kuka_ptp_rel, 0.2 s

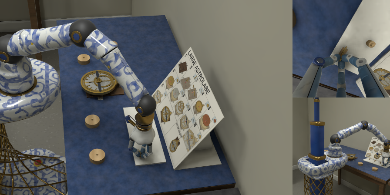R joints 26 58 -17 75 18 50 -47, 519 -336 29, -1 -1 -100, 100 1 -1, 3, tips 0 -11 147, 7 5 146, -7 5 146. Torso joints 532. Base. Camera 265 -1357 1266, 18 72 -67, 98 -19 6

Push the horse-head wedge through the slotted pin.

GRIP(0.6)
SET_thumb({thumb_x 0.0, thumb_y 2.8, thumb_z -1.3})
SET_index({index_x -2.7, index_y -1.6, index_z -1.5})
SET_middle({middle_x 2.7, middle_y -1.7, middle_z -1.5})
